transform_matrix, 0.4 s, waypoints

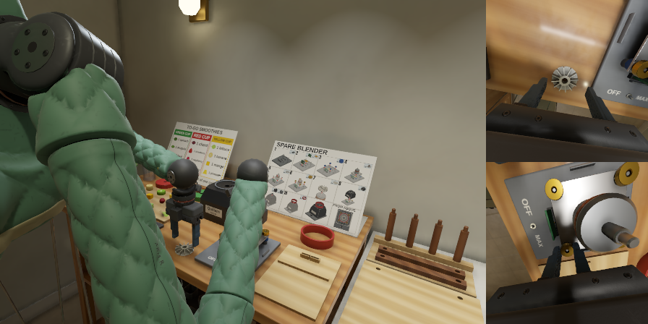R 386 -493 69, 0 0 -100, 97 -25 0, 23. L 380 -291 47, 0 -1 -100, -29 -96 1, 74. Base. Camera -314 -654 524, 93 25 -28, 27 -96 3
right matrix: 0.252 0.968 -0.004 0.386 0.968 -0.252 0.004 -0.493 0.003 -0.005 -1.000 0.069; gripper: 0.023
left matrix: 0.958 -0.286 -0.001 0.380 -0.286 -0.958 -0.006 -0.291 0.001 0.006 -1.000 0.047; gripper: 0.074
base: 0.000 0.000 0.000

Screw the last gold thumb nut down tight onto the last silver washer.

right matrix: 0.294 0.956 0.000 0.386 0.956 -0.294 0.004 -0.493 0.004 -0.001 -1.000 0.069; gripper: 0.038
left matrix: 0.958 -0.286 -0.002 0.380 -0.286 -0.958 -0.006 -0.291 0.000 0.007 -1.000 0.047
